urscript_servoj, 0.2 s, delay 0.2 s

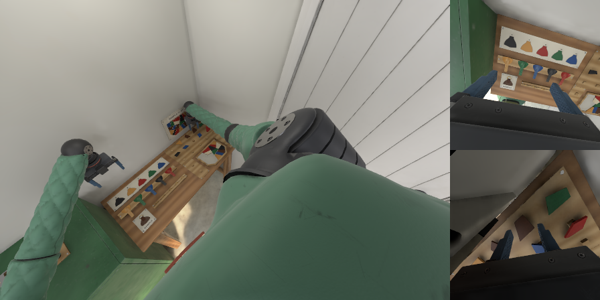R joints 33 33 -13 48 35 -81 18, 827 -671 38, 0 0 -100, -52 -85 0, 51. L joints 44 15 -54 92 44 -106 55, 763 -36 262, 0 0 -100, 0 -100 0, 110. Torso joints 945. Base. Camera 108 -67 930, 34 -50 -80, -83 -57 1
servoj([0.5736, 0.5800, -0.2225, 0.8339, 0.6117, -1.4077, 0.3094]) # right
rq_move(136) # right
servoj([0.7670, 0.2620, -0.9410, 1.6072, 0.7679, -1.8525, 0.9650]) # left
rq_move(0) # left
set_torso([0.945])
set_base([0.000, 0.000, 0.0000])

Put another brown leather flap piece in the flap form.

servoj([0.5826, 0.5680, -0.2266, 0.7910, 0.6060, -1.3775, 0.2954]) # right
set_base([0.000, 0.000, -0.0001])
